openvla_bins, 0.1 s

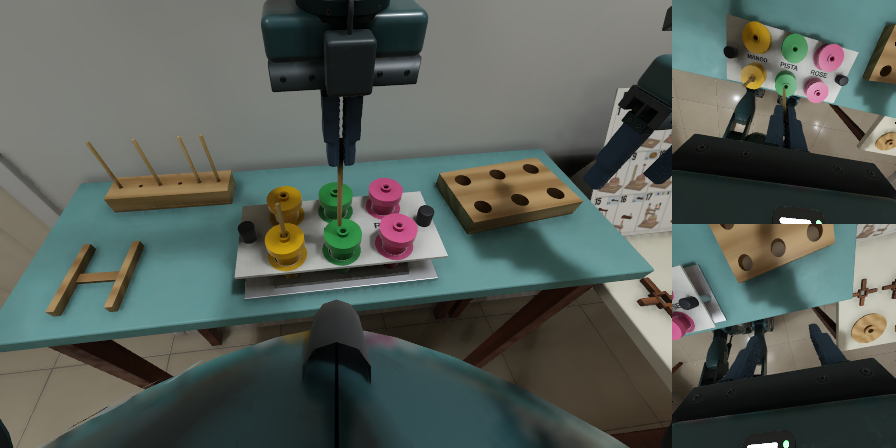R 334 -57 337, 0 65 76, 99 -9 8, 68. L 5 -73 296, 0 64 76, 99 -9 8, 4. Base. Head 0 50. Camera 419, 0 -64 -77

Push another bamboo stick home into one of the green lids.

128 128 128 128 128 128 157 128 130 131 128 128 128 1 128 128 128 128 128
